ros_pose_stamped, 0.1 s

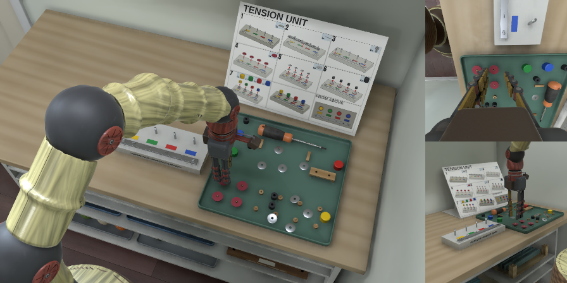R 560 -18 68, 2 -3 -100, 94 33 1, 40. Camera 35 -401 1153, 44 35 -83, 60 -80 -3
pose: {position: {x: 0.5597, y: -0.0179, z: 0.0679}, orientation: {x: 0.579, y: 0.815, z: -0.005, w: 0.015}}
gripper: {position: 0.0399}

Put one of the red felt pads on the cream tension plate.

pose: {position: {x: 0.5509, y: -0.0186, z: 0.0549}, orientation: {x: 0.578, y: 0.816, z: -0.001, w: 0.000}}
